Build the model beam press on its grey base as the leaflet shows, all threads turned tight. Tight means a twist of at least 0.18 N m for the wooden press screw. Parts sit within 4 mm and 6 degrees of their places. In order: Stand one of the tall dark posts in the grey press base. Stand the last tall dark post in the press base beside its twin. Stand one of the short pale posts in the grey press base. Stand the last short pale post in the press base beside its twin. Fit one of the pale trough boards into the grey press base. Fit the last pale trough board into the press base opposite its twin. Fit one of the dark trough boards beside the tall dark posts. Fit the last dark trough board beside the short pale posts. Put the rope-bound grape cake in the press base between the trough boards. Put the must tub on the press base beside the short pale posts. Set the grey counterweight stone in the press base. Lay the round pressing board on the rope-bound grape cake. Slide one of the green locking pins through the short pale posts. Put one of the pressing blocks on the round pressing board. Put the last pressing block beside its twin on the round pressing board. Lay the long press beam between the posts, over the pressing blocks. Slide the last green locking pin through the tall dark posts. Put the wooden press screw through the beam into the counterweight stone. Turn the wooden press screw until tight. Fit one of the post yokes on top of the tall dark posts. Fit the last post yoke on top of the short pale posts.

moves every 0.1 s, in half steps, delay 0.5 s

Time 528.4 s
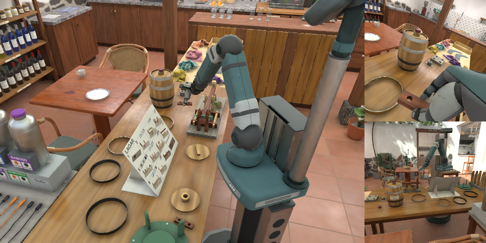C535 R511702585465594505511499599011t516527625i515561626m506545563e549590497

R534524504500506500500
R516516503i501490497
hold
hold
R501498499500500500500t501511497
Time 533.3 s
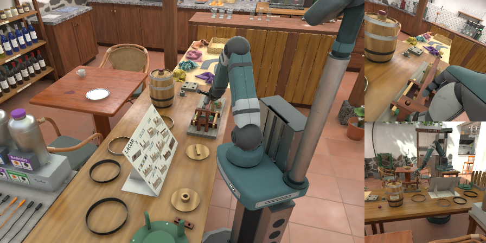C535 R535710589467594512526497596022t516521625i515573625m506543574e556592502

Rt499490501i501512502m499501514
Rt499478501i502521501m498517537
Rt500474499i503523499m497548546
Rt500477497i503517498m498558532
Ri504512497m500538511
Rm501520500
Rm501509500
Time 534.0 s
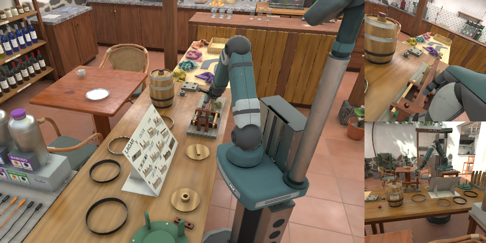C535 R535710589467594512526497597040t515510626i516585627m505545593e556592502

Rm500506500
R506490487498496496500
R514476470498492490500
R524474444498486485500
R533486422496480478500
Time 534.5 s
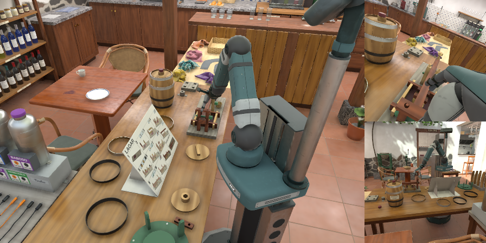C535 R535710589467594512526497597096t515488623i521603625m504604625e556592502

R536496412496476475500
R536500409494474473500
R535512410494474473500
R534528412494476476500
R525554434495482482500
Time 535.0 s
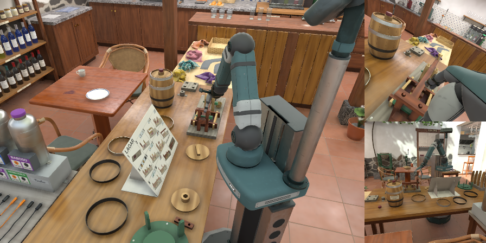C535 R540705578477597508516496599096t515488623i521603625m504606625e559586493

R516582461497488489500
R509598484
R503600494
R500588500
R500570500500500500500
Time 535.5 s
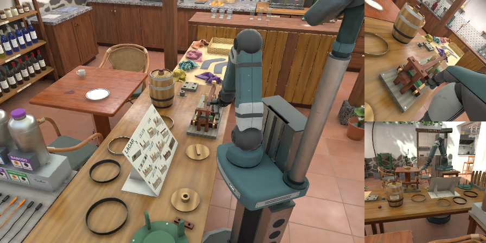C535 R550712554498600501493499600096t515488623i521603625m504606625e561581485

R500544500
hold
hold
hold
R500500500
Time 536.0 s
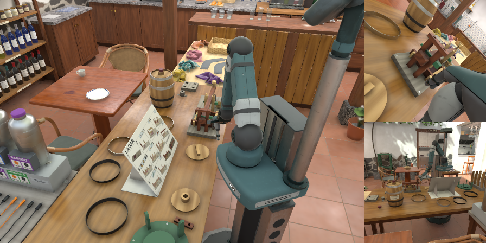C535 R551736552500600500490500600096t515488623i521603625m504606625e559597508

B500500501
B498500506
B494500514
B489500523
B486500531
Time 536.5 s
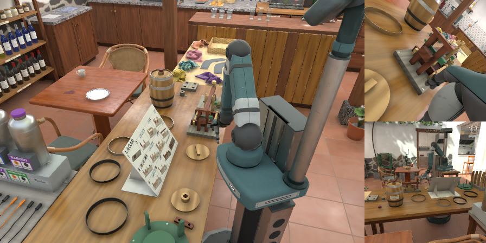C535 R551738552500600500491500600096t515488623i521603625m504606625e559599510

B483499539
B479499546
R499500499 B476499552
R500500500 B474499558
B471498565
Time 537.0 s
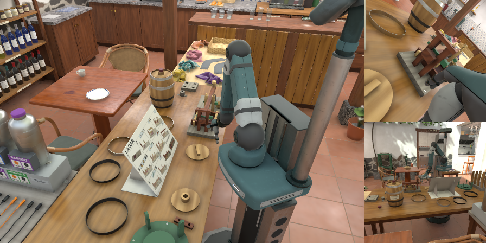C535 R549738552500600500484500599096t515488623i521603625m504606625e559599510

B469498570
B467498573
B465498576
B464497579
B464497581
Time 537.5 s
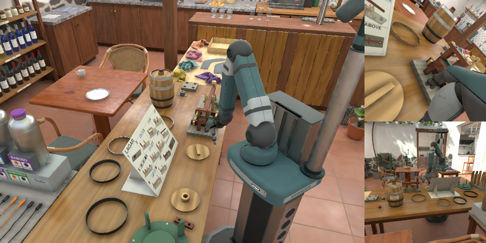C535 R541738548500600500464500593096t515488623i521603625m504606625e560599510

B464497580
B464497579
B464497579
B465497576
B466497574
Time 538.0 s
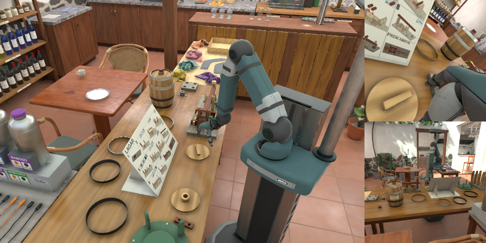C535 R532738541500600500438500578096t515488623i521603625m504606625e562599510

B468497570
B471498565
B473498559
B476498553
B479498547
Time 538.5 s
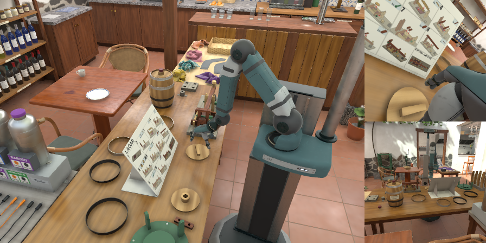C535 R526738532500600500418500557096t515488623i521603625m504606625e564599511

B482499539
B485499532
R500500500 B489499525
B493499517
R500500500 B497499509
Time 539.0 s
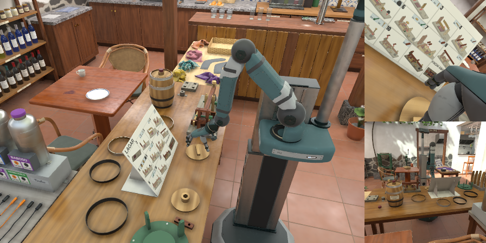C535 R523738525500600500407500537096t515488623i521603625m504606625e564599512

B502499503
B510499499
B519499498
B528499498
B536499497
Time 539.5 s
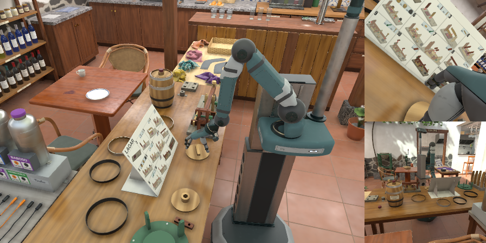C535 R523738522500600500404500530096t515488623i521603625m504606625e565599513

B543500495
B550500493
B556500489
B561499486
B564499486
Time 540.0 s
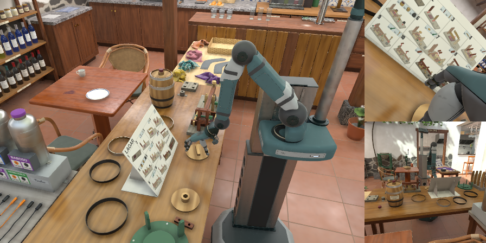C535 R522738514500600500405500532096t515488623i521603625m504606625e564599503

B567500486
B569500485
B569499482
B568499482
B566500484
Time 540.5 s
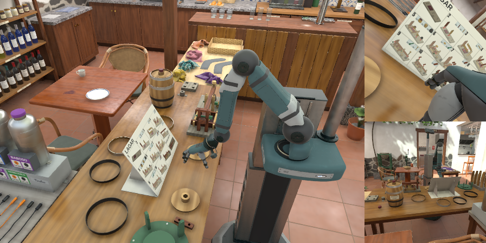C535 R518738488500600500407500537096t515488623i521603625m504606625e560599475

B564500485
B559500483
B553500484
B548500486
B541500488
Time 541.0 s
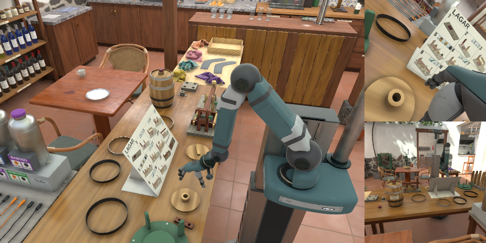C535 R512738458500600500410500543096t515488623i521603625m504606625e553599442

B533500490
B525500493
B516500495
B507500497
hold
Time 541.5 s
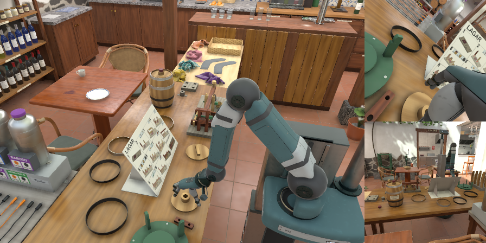C535 R507738435500600500412500548096t515488623i521603625m504606625e546599418

hold
R499534490500498500500 B500500500
R497566479500494500500
R495570479
R496558483500496500500
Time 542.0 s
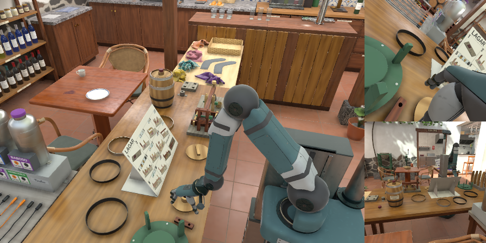C535 R505738429500600500413500549096t515488623i521603625m504606625e544599412

R499532490
hold
R500500500
hold
R502502500
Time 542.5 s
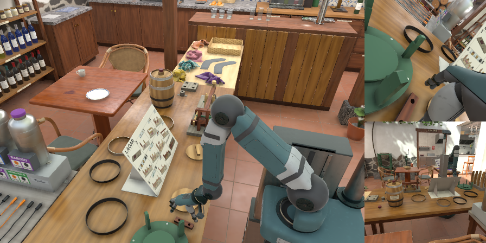C535 R504752426500600500411500546096t515488623i521603625m504606625e534611414

R504518499
R506534497
R504536499
R502528498
R500514500
hold
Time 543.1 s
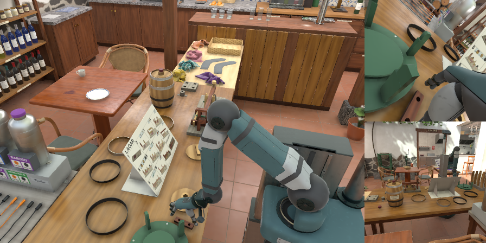C535 R505755425500600500411500546096t515488623i521603625m504606625e533614415

hold
Rt500505501i500497500m500495500
Ri500497500
Rt500508501m500495500
Rt500507500m500495500
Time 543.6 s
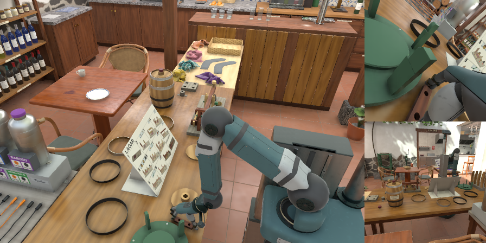C535 R505761425500600500411500546096t515488623i521603625m504606625e530620417

Rt500501500i500507498m500495500
Rm500495500
Rm500495500
Rm500494500
hold
Rt500507501i500499500m500499500
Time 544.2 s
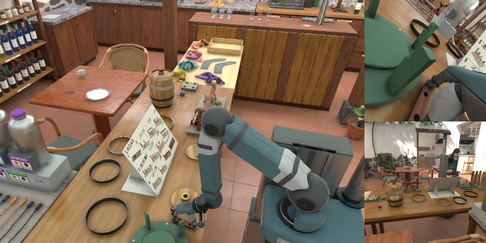C535 R505761425500600500411500546089t515495624i521598626m504599625e530620417

Rt500515502i500494501m500498500
Rt501522502i500491502m500495500
R500498500i500493501m500492500
R500488500t500520501m500491500
R500476500
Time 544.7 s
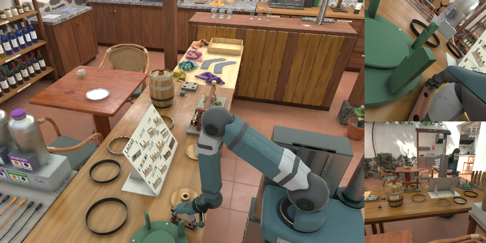C535 R505761425500600500411500546089t515494624i521601626m504594625e530620417

R500458500
R500444500
R498428500
R492414503
R485408508
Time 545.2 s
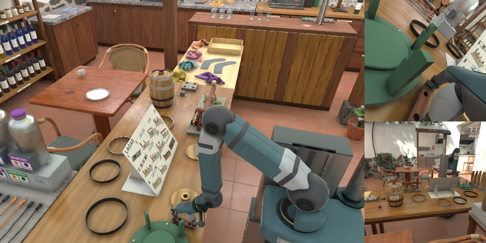C535 R505758425500600500411500546084t515497624i521597627m504595625e531617416

R481408510
R476408511
R474408513
R474408513
R474410513
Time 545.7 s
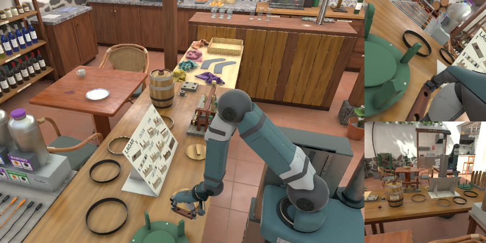C535 R504738426500600500411500546084t515497624i521597627m504595625e544598409

R476420511
R481434510
R489464507
R496488501
hold
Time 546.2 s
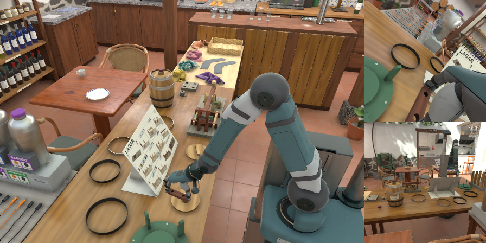C535 R497713429500600500411500546084t515497624i521597627m504595625e563583400

R500500500
hold
B498500500
B494500500
B488500500
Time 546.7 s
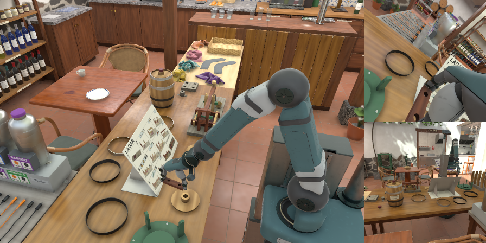C535 R494703430500600500411500546084t515497624i521597627m504595625e569580397

B483500500
B479500500
B475500500
B470500500
B465500500
B461500501
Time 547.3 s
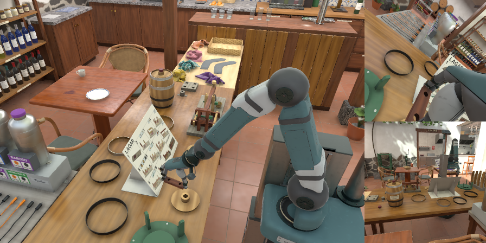C535 R495703434500600500411500546084t515497624i521597627m504595625e570580401

B457500501
B453500501
B450500501
B447500501
B444500500
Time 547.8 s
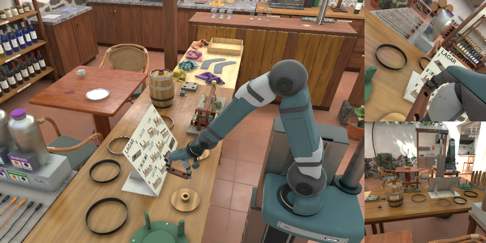C535 R500703449500600500411500546084t515497624i521597627m504595625e575580417

B440500500
B437500501
B434500501
B432500501
B431500501
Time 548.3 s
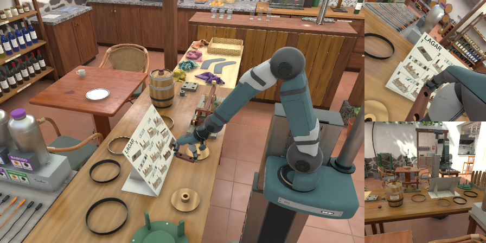C535 R508703475500600500411500545084t515497624i521597627m504595625e583580444

B429500501
B428500501
B427500501
B426500501
B425500501
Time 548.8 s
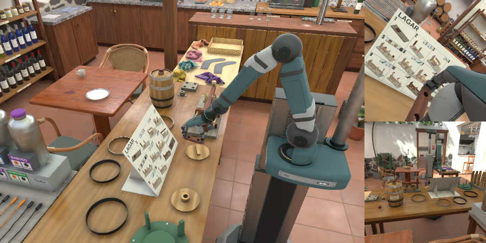C535 R518703508500600500411500545084t515497624i521597627m504595625e594580479

B426500501
B426500501
B426500502
B427500502
B428500501
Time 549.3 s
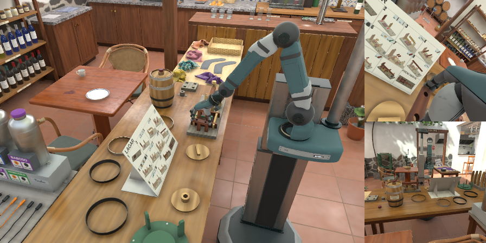C535 R530703547500600500411500545084t515497624i521597627m504595625e605580518

B430500501
B432500501
B434500501
B436500501
B438500501
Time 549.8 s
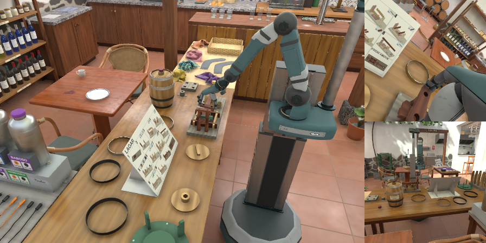C535 R541703585500600500410500544084t515497624i521597627m504595625e616580556

B441500501
B444500501
B448500501
B450500500
B455500500
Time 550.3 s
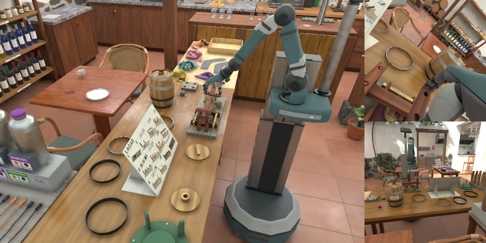C535 R551703620500600500410500544084t515497624i521597627m504595625e626580591

B459500500
B463500501
B467500501
B471500501
B475500500
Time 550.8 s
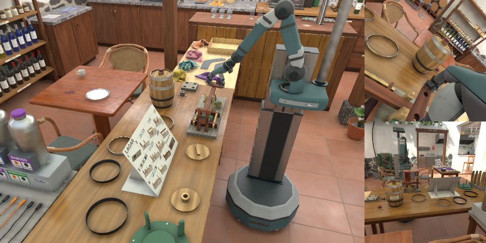C535 R559703648500600500410500544084t515497624i521597627m504595625e634580618

B481500500
B486500500
B490500500
B494500500
hold
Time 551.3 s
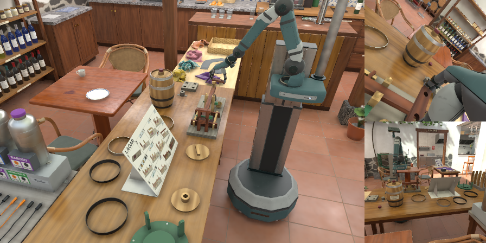C535 R564703666500600500410500544084t515497624i521597627m504595625e639580635

hold
hold
hold
hold
R480510473500492500500
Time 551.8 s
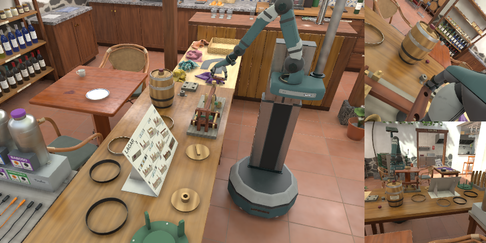C535 R566703671500600500410500544084t515497624i521596627m504595625e640580639

R458522445500486502500
R446530429498482502500
R445530423497482504500
R453530424497482504500
R465530436498486502500
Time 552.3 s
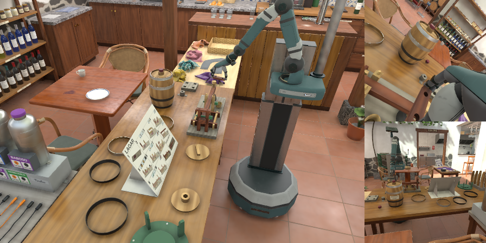C535 R565704671500600500410500543084t515497624i521596627m504595625e639580639

R476530456498490502500
R486526474
R494516487500498502500
hold
Rt500520501i499496501m501491501
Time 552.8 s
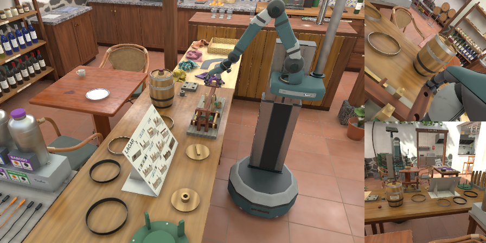C535 R552712652498600499404499528084t515497624i521596627m504595625e627586636

hold
hold
R500502498500498500500
R500504498502496498500
R500510500
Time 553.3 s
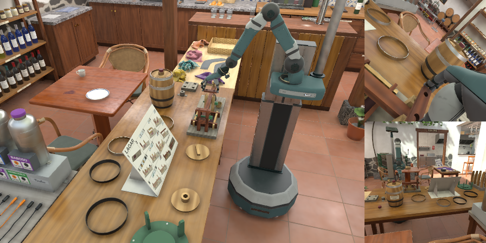C535 R549716648497600498403498525084t515497624i521596627m504595625e623588635

R500512500
R500508500
hold
hold
hold
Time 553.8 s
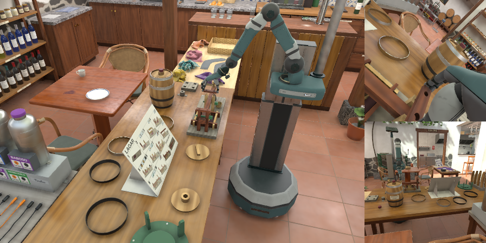C535 R549717647498600499403498523084t515498625i520598627m505596626e622589636

R502500500502498500500t499518501i500494501
R502502500
R502506500
R500510500
R500512500
R500510500
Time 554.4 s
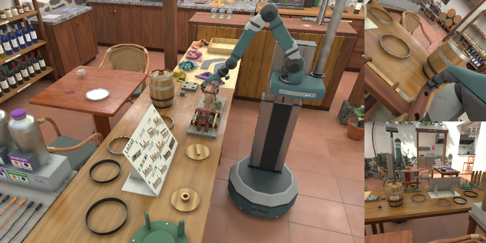C535 R549718647498600499403498523084t515498625i520598627m505596626e621589636

R500510500
R500510500
R500510500
R500510500
hold
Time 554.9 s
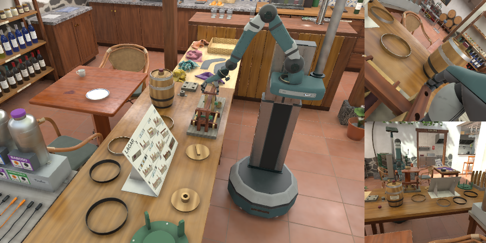C535 R550721647498600500402498522084t514498625i520597627m505596626e619591636

hold
hold
R500502500t500509501i500497501m500495500
Rt500499500i500499500m500499500
Rt500498500i500502500m500502500
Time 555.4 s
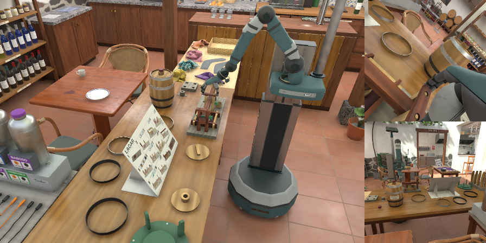C535 R550723648498600500402498522083t514498625i520597627m505596626e617592637

Rt500496500i500503499m500504500
Rt500495499i500506498m500507500
Rt501494499i501508498
Rt501496499i501508497
Rt500499500i501506498
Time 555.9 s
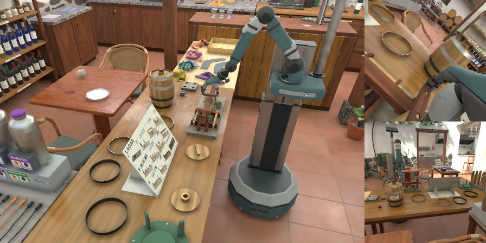C535 R550723648498600500402498522086t515496624i520597627m505597626e617592637

R500492500i500502499
R500482500
R502472500
R502464500
R500470500
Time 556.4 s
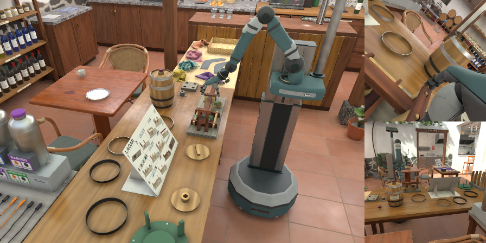C535 R550723648498600500402498522096t515489623i521602625m505603626e617592637

R498484500
hold
hold
hold
R500476500
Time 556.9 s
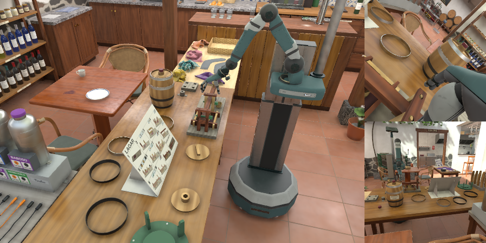C535 R550717648498600500402498522096t515490624i521600626m505604626e623588635

R502452498
R516436498
R529430498502500500500
R535436497
R533448497
